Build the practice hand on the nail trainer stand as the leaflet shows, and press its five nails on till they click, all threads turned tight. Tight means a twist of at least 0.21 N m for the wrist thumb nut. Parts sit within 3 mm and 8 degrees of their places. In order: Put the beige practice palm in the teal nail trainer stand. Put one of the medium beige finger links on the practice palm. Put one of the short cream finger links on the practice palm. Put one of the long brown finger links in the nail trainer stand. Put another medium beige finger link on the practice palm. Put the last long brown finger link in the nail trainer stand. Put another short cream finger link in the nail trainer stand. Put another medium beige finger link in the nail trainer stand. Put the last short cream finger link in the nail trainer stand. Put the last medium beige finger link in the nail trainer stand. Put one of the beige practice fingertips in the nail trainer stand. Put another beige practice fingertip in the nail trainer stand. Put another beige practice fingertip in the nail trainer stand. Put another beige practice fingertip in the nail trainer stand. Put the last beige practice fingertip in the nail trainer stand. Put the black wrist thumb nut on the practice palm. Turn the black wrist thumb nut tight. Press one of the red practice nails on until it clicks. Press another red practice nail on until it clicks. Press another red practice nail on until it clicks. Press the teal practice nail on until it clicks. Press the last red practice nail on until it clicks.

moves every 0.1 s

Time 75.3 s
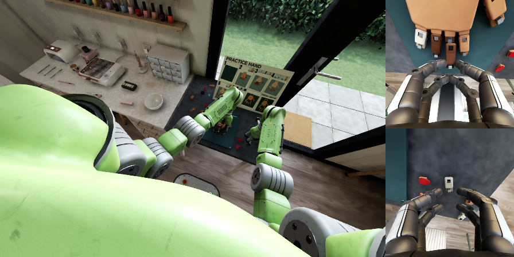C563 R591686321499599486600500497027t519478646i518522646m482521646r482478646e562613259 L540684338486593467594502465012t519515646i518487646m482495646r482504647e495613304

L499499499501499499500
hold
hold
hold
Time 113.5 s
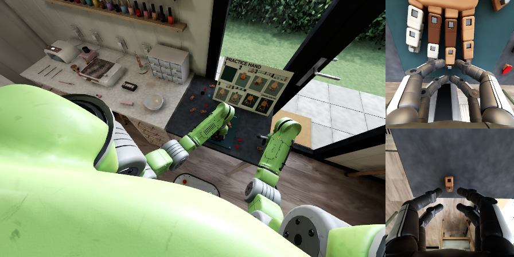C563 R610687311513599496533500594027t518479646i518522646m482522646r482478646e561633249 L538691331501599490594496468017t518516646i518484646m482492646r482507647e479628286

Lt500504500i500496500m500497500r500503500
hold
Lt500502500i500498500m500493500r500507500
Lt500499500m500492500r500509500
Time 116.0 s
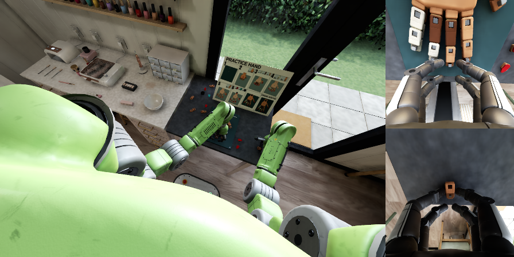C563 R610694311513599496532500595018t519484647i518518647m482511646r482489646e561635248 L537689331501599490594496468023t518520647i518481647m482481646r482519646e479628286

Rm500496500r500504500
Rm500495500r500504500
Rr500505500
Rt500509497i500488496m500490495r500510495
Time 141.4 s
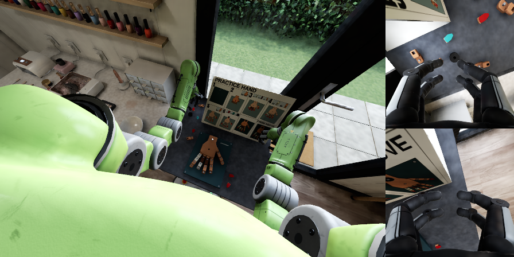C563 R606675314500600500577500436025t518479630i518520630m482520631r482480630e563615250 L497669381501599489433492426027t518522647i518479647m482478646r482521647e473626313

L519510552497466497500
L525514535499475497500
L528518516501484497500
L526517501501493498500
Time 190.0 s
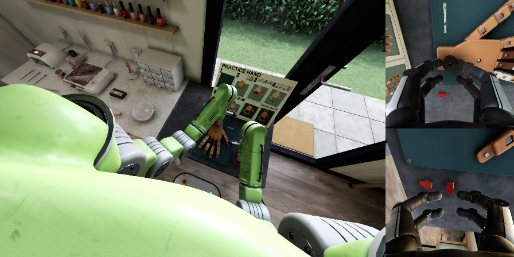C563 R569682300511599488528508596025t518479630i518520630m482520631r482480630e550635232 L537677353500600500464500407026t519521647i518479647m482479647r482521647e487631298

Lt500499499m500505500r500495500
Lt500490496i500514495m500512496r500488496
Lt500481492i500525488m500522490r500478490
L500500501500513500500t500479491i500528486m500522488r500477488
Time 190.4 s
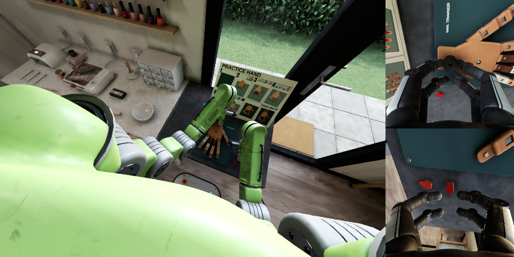C563 R569682300511599488528508596025t518479630i518520630m482520631r482480630e550635232 L537677353500600500465500406022t518519647i518482646m482494641r482506641e486631297

L502499504500536500500t500479492i500527488m500515493r500485493
L505499506500555500500t500481492i500525489m500509496r500491496
L506499505500562500500t500482493i500523490m500508497r500492497
L508499504500562499500t500483494i500522491m500507498r500493498
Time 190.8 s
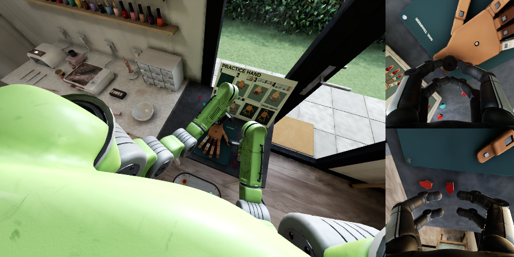C563 R569682300511599488528508596025t518479630i518520630m482520631r482480630e550635232 L539677355500600500410500456022t519519646i518481647m482494642r482506642e488629299

L509499502500562499500t500484495i500521492m500506498r500494498
L509499500501563500500t500485495i500520492m500505498r500495498
L509499498501563500500t500487496i500518494m500503499r500497499
L508499496500562500500t500489496i500515495m500499500r500501500
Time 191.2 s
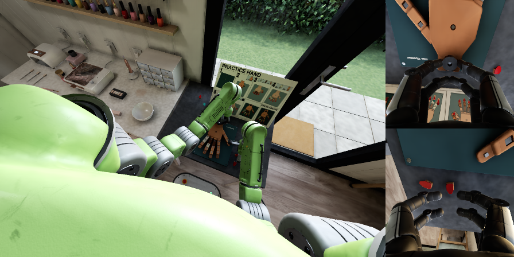C563 R569682300511599488528508596025t518479630i518520630m482520631r482480630e550635232 L543677355500600500409500542022t519519647i518481647m482494642r482506643e490627300

L507499494500562500500t500491497i500512496m500497501r500503501
L506500492500562500500t500493498i500510497m500496502r500504502
L504500491500562500500i500509497m500495502r500505502
L502499490500562500500t499494498
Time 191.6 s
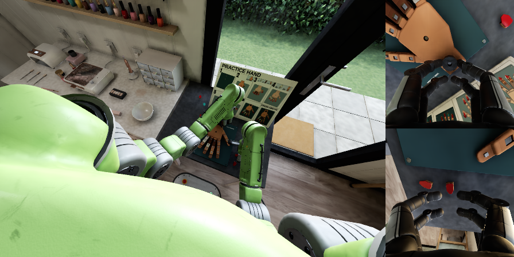C563 R569682300511599488528508596025t518479630i518520630m482520631r482480630e550635232 L546677352500600500474500597023t519519647i518480647m482489644r482511644e491625299

L500499490500563500500
L498500490500562500500
L496500490500562500500t500492497i500511496m500501499r500499499
L494499491500562500500i500512496m500503499r500497499
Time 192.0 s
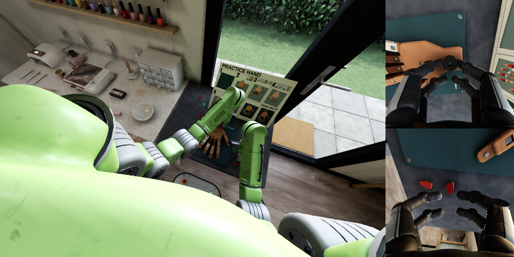C563 R569682300511599488528508596025t518479630i518520630m482520631r482480630e550635232 L545677348500600500558500581023t518519647i518480647m482488644r482512644e490625296

L492499493499563500500t500491497i500513496
L491500495499562500500t500489496i500515495m500505498r500495498
L490500497500562500500
L490500499500562500500i500514495m500502499r500498499
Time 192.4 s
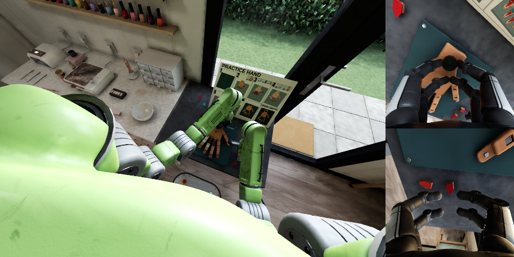C563 R569682300511599488528508596025t518479630i518520630m482520631r482480630e550635233 L542677347500600500600500507023t518519647i518480647m482493643r482507643e487624294

L490499501500562500500
L490499503500563500500t500491497m500499501r500501501
L491500505500563500500i500513496
L492500506500563500500t500495498i500507498r500501500
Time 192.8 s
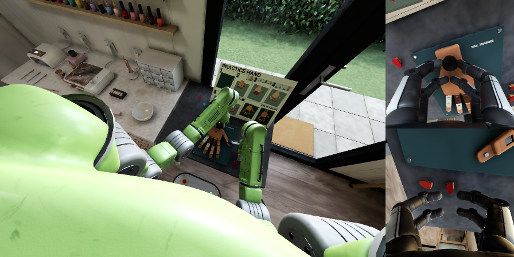C563 R569682300511599488528508596025t518479630i518520630m482520631r482480630e550635233 L538677348500600500568500427023t518519647i518480647m482492643r482508643e485622294

L494499507500562500500t500499500i500500501m500501499r500499499
L496500507500549500500t500501500i500499500m500500499r500500499
L498500503500525500500t500501500i500498500m500499500r500501500
Lt500501499i500498499m500497500r500503500
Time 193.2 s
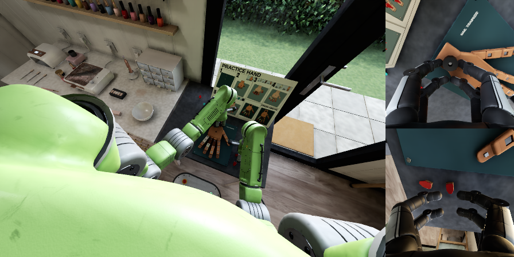C563 R569682300511599488528508596025t518479630i518520630m482520631r482480630e550635232 L537677350500600500520500402027t518522647i518479647m482492643r482508643e484620294

L499499499500501500500t500502499i500497499m500497500r500504500
Lt500507500i500494500m500488502r500512502
Lt500506500i500496500m500487503r500513503
Lt500503500m500488503r500512503
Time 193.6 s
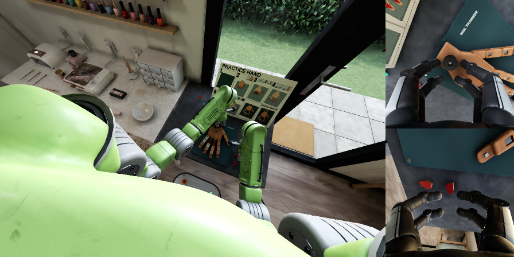C563 R569682300511599488528508596025t518479630i518520630m482520631r482480630e550635232 L537677350500600500519500402038t518528647i518474647m482480645r482520645e484620294

Lm500492502r500508502
L501500497500487500500t500499500
L502500494500463500500
L504499492501445500500
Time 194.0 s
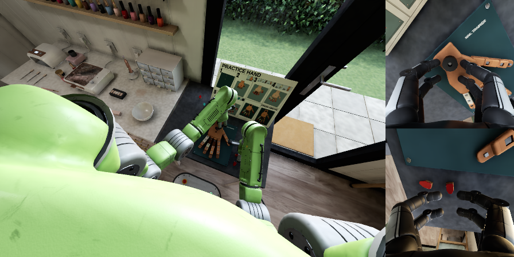C563 R569682300511599488528508596025t519479630i518520630m482520631r482480630e550635232 L538677349500600500550500413037t518527647i518474647m482475646r482526646e484621294

L505499492501439500500m500499500
L506499493500438500500
L508500495500438500500
L509499498500438500500
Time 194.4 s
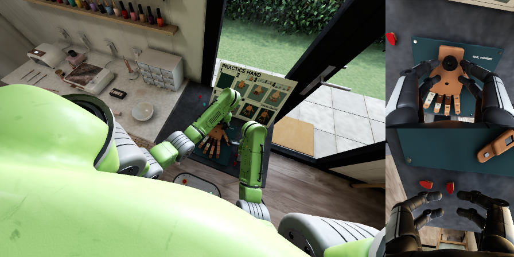C563 R569682300511599488528508596025t518479630i518520630m482520631r482480630e550635233 L541677347500600500599500483037t518527647i518474647m482474646r482526646e486623293

L509499500500438500500
L508499501500438499500
L508499503500438500500
L507500505500438500500
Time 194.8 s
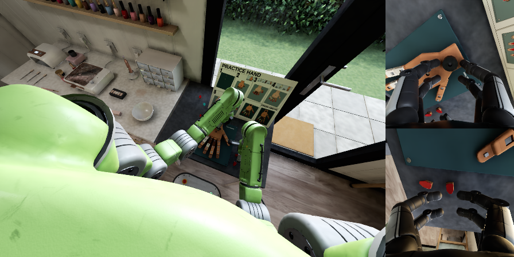C563 R569682300511599488528508596025t519479630i518520630m482520631r482480630e550635232 L544677348500600500576500565037t518527647i518474647m482474646r482526646e488625295

L506499507501438500500
L503500507501438500500
L501499508500438500500
L499499509500438500500
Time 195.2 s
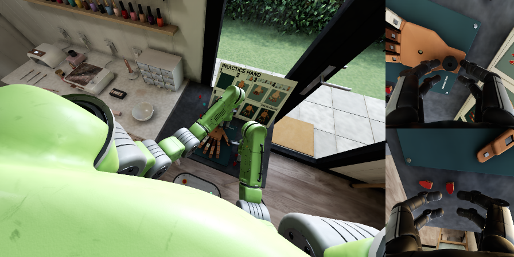C563 R569682300511599488528508596025t518479630i518520630m482520631r482480630e550635232 L546677351500600500498500600037t518527647i518474647m482474646r482526646e491625298

L498499509500438500500
L496499508500438500500
L494499507500438500500
L492499505501438500500
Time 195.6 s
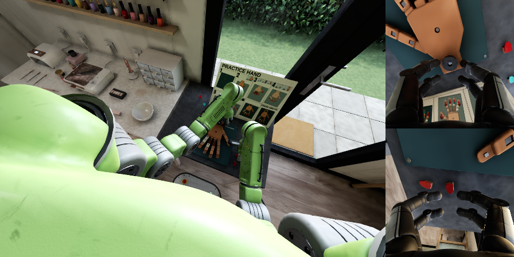C563 R569682300511599488528508596025t518479630i518520630m482520631r482480630e550635232 L544677355500600500422500562037t518527647i518474647m482474646r482526646e491626300

L491499504501438500500
L490499502500438499500
L490500500500438499500
L490500498500438500500
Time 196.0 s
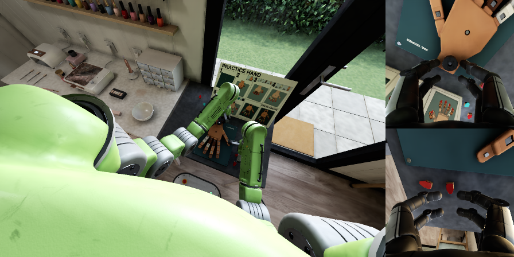C563 R569682300511599488528508596025t518479630i518520630m482520631r482480630e550635232 L541677355500600500402500479037t518527647i518474647m482474646r482526646e489628300

L491499496500438500500
L492499494500438500500t500495500i500505500m500505500r500495500
L493500492500438500500m500510500r500491500
L494500493500451500500t500495500i500505500m500505500r500496500
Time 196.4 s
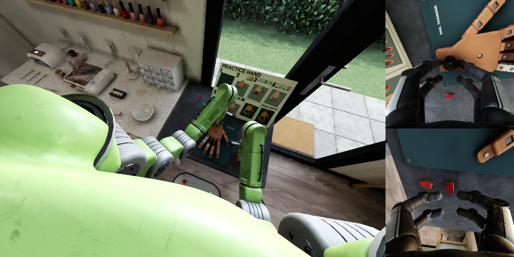C563 R569682300511599488528508596025t518479630i518520630m482520631r482480630e550635232 L538677353500600500453500412029t518522647i518478647m482480647r482520646e487631298

L497500496500475500500t500495500i500505500m500505500r500496500
L499499499500493500500t500495500i500505500m500503500r500497500
Lt500491497i500513496m500513496r500487496
Lt500482492i500525488m500524489r500476489
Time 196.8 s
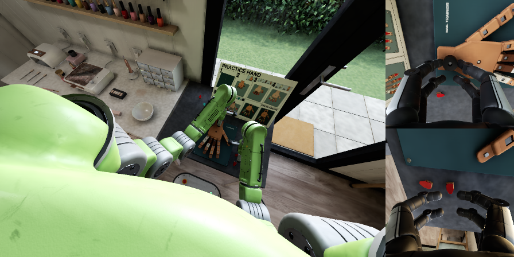C563 R569682300511599488528508596025t518479630i518520630m482520631r482480630e550635232 L537677353500600500465500406023t518520647i518481647m482489645r482512644e486631297

L501500501500513500500t500479490i500529485m500526486r500475487
L503499504500537500500t500482492i500525488m500513493r500487493
L505499506500555500500t500485494i500522491m500509496r500491497
L507499505500561500500i500521491m500508497r500492497
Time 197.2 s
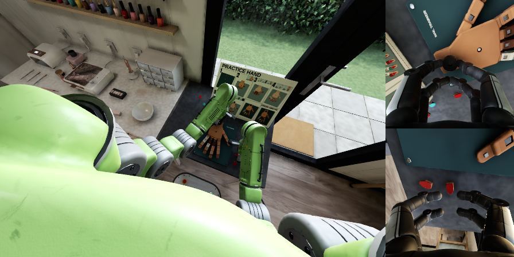C563 R569682300511599488528508596025t518479630i518520630m482520631r482480630e550635232 L539677355500600500421500438022t519519646i518481646m482495642r482506642e487630298

L508499504500562500500t500486494i500520492r500492497
L508499502500563500500i500519492m500507496r500493496
L509499500500562500500t500487495m500506497r500494497
L508499497500562500500i500518493
